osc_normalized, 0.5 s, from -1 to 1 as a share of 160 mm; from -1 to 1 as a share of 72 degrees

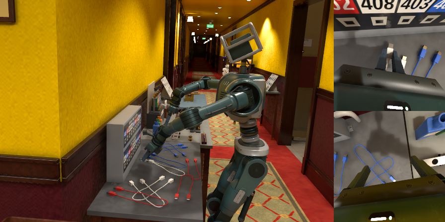R 458 -266 158, 34 0 -94, 1 -100 1, 110. L 539 129 38, 53 -17 -83, -30 -95 0, 15. Base. Camera 287 1739 645, 8 -98 -20, -99 -9 4

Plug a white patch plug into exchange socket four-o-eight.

[0.000, 0.000, 0.000, 0.000, 0.000, 0.000, -1.00, -0.079, 0.089, 0.324, -0.004, -0.015, 0.219, 1.00, 0.000, 0.000, 0.000]
